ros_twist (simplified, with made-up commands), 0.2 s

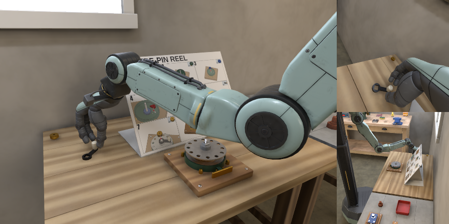R 741 43 40, 3 0 -100, 100 4 3, 30, tips 20 32 149, 31 81 150, 8 81 150, -13 48 80. Base. Camera 198 364 365, 58 -72 -37, -77 -63 1

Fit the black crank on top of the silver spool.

twist: {linear: {x: 0.001, y: 0.000, z: -0.055}, angular: {x: 0.00, y: 0.00, z: 0.00}}
gripper: {position: 0.030}
thumb: {thumb_x: 0.000, thumb_y: 0.000, thumb_z: 0.000}
index: {index_x: 0.000, index_y: 0.000, index_z: 0.000}
middle: {middle_x: 0.000, middle_y: 0.000, middle_z: 0.000}
ring: {ring_x: 0.000, ring_y: 0.000, ring_z: 0.000}
cmd_vel: {linear: {x: 0.000, y: 0.000}, angular: {z: 0.00}}
